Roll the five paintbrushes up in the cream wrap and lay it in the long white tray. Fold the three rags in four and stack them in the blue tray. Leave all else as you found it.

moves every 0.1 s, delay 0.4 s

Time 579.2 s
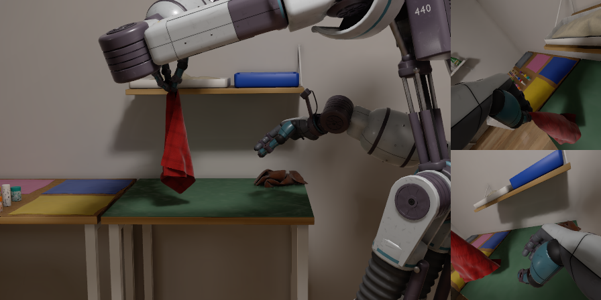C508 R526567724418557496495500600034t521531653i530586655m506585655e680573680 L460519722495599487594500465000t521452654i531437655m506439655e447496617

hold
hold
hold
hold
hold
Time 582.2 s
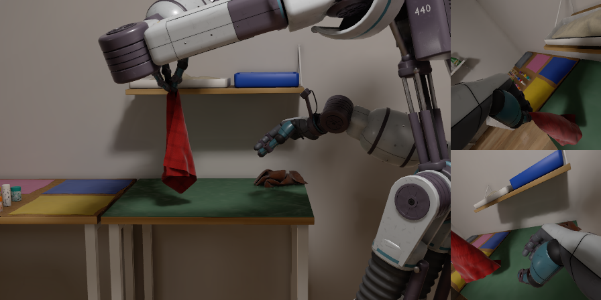C508 R526567724418557496495500600034t521531653i530586655m506585655e680573680 L461519722495599487594500465000t521452654i531437655m506439655e447496617

hold
hold
hold
hold
hold
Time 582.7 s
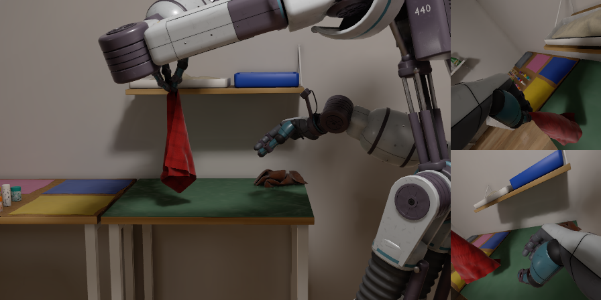C508 R526567724418557496495500600034t521531653i530586655m506585655e680573680 L461519722495599487594500465000t521452654i531437655m506439655e447496617

L500505501500498500500e500498500
L500510502500497500500e499496500
L501515502501496499500e498494499
R500501500 L502518503502495499500e498493499
L503517503502494499500e498491501
L505516502502494499500e498490503
L508515502502494500500e497491505
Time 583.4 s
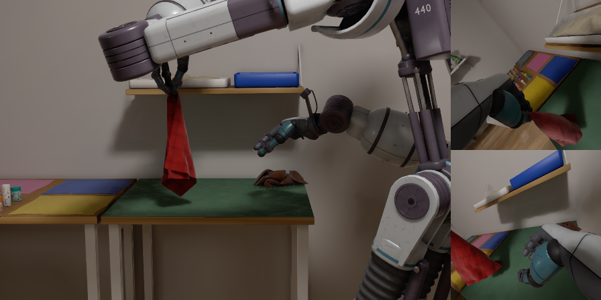C508 R526567724418557496495500600034t521531653i530586655m506585655e680573680 L461522723496599487595500468000t521452654i531437655m506439655e447495617

L512512502502494500500e498490508
L517510501501494499500e499490511
L520508501501494499500e499489513
L522509500501494500500e500490515
L523507500501494500500e500490516
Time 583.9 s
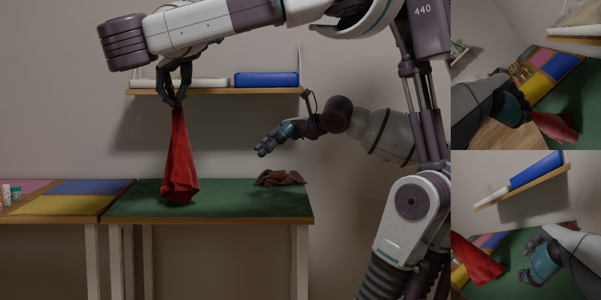C508 R526567724418558496495500600034t521531653i530586655m506585655e680573680 L464531724498600491598500479000t521452654i531437655m506439655e446491618

L522507501501494499500e500488516
L520508501500495499500e501488516
L519506501500496500500e501487517
L520506500499496500500e501486518
L521506500499496499500e502487519
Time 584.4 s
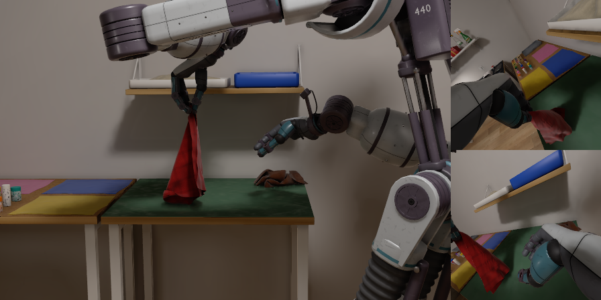C508 R526567724418557496495500600034t521531653i530586655m506585655e680573680 L475536724499600493600500490000t521452654i531437655m506439655e446485625

L520504501500497499500e502485518
L520505501500497499500e503485519
L518504500499496500500e504485519
L514501501e504487516
L510501500500498500500e502490511
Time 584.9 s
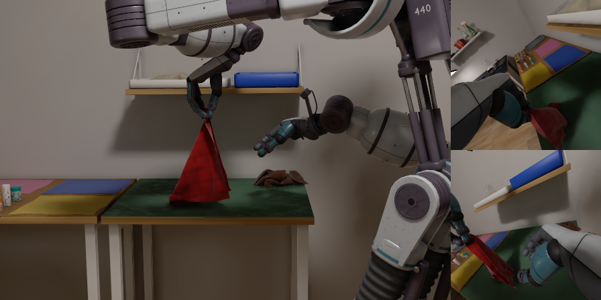C508 R526567724418557496495500600034t521531653i530586655m506585655e680573680 L486539724500600493600500498000t521452654i531437655m506439655e446478634

L506502499e501496506
hold
L500499500500500499500
L500501500
hold
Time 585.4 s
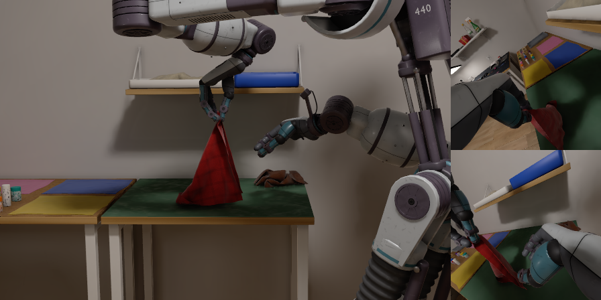C508 R527567724418558496495500600034t521531653i530586655m506585655e680573680 L494542724500600493600500503000t521452654i531437655m506439655e448471643

hold
hold
hold
hold
hold
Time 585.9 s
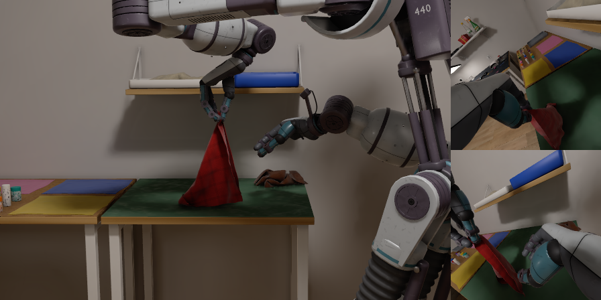C508 R526567724418557496495500600034t521531653i530586655m506585655e680573680 L494541724501600493600500503000t521452654i531437655m506439655e448471643

hold
hold
hold
hold
hold
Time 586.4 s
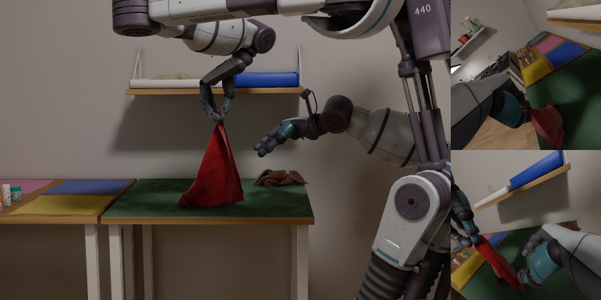C508 R526567724418557496495500600034t521531653i530586655m506585655e680573680 L494541724501600493600500503000t521452654i531437655m506439655e448471643

hold
hold
hold
hold
hold
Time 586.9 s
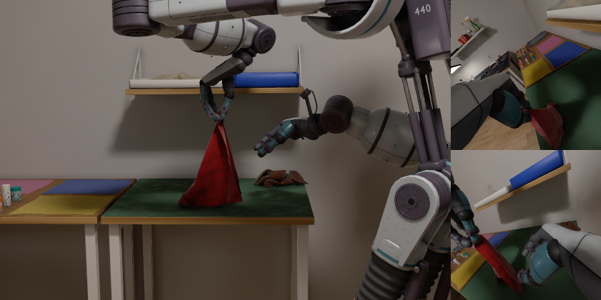C508 R526567724418557496495500600034t521531653i530586655m506585655e680573680 L494541724501600493600500503000t521452654i531437655m506439655e448471643

hold
hold
hold
hold
hold
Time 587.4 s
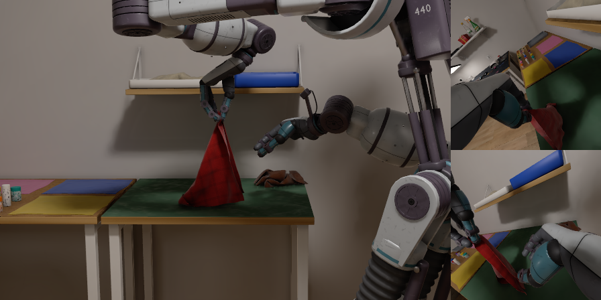C508 R526567724418557496495500600034t521531653i530586655m506585655e680573680 L494541724501600493600500503000t521452654i531437655m506439655e448471643

hold
hold
R497505500500502503500t500503500i500497500m500497500
R494510500500503507500t500504499i500498499m500499499
R492515499500505511500t501508498i500495499m500497499e500499470
R490519499500507513500t500501500i500499500m500499500e498499467
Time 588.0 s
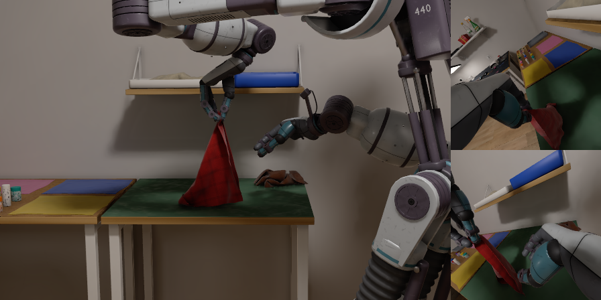C508 R526567724418557496495500600034t521531653i530586655m506585655e680573680 L494541724501600493600500503000t521452654i531437655m506439655e448471643

R489521498500507514500t500503500i500497500m500498500e495499468
R489520498500507515500t500506499i500496499m500497500e491499469
R491518498500506512500t500498500i500500501m500500501e490499471
R493513499500504508500i500502501e490500477
R496506499500502504500m500502500e494500488
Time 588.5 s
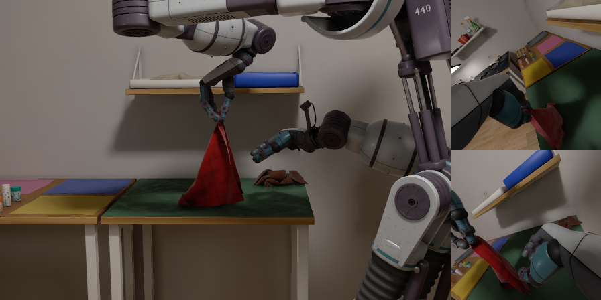C508 R523572724411545503503499600025t522537652i530582654m506583654e679573669 L494541724501600493600500503000t521452654i531437655m506439655e448471643

Re499500496
hold
hold
hold
hold
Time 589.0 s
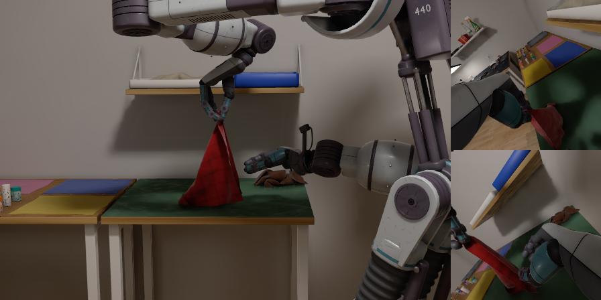C508 R518579724405528511511500599027t522535653i530582655m506582655e675573657 L494541724501600493600499503000t521452654i531437655m506439655e448471643

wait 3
R497500500e499501506
R494501500e498503512
R491501501e495505515
R489502501e494505515
R488502500500499501500e492505515
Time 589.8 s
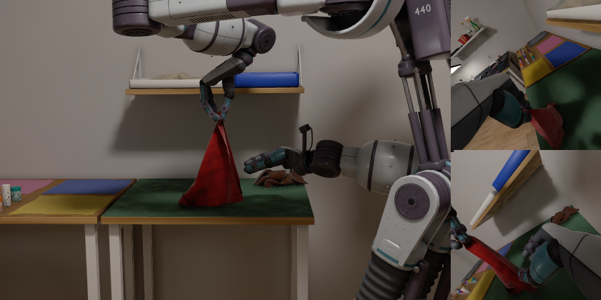C508 R518579724405528511512500599028t521534653i530582655m506583654e675573657 L494541724501600493600500503000t521452654i531437655m506439655e448471643

R487502500e492505516
R488505500e491505519
R487503501e489504515
R488506500e489504507
R489507500e489503501
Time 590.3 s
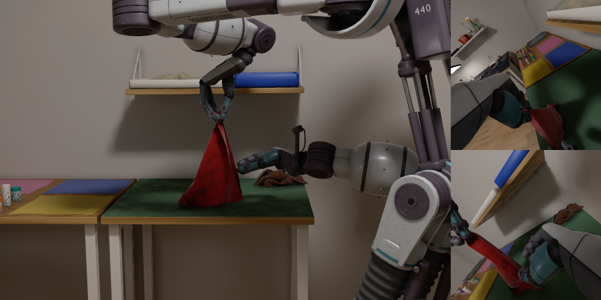C508 R512580724404527510511500599028t522534653i530582655m506583654e672575664 L494541724501600493600500503000t521452654i531437655m506439655e448471643

R493509499e493502498
R498509499e498500498
R503513498e502499496
R504512498e503499496
R504514497e503499496
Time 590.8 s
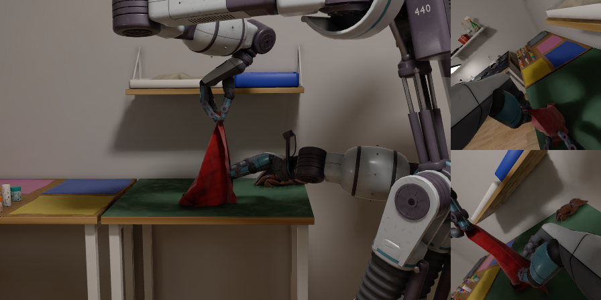C508 R506583724404527510511500599028t522534653i530582655m506583654e666577669 L494541724501600493600500503000t521452654i531437655m506439655e448471643

R503514497
R503512498
R504511499
R504509499
R503506500
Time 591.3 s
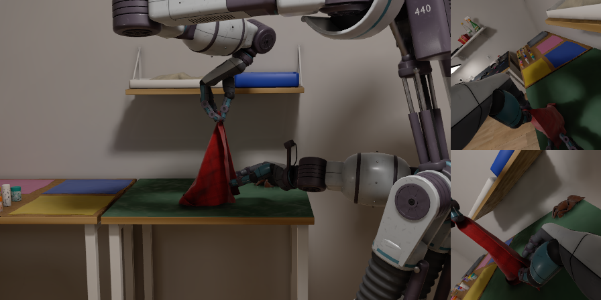C508 R507590723404527510511500599028t522534653i530582655m506583654e667577667 L494541724501600493600500503000t521452654i531437655m506439655e448471643

hold
hold
hold
hold
Ri500499499
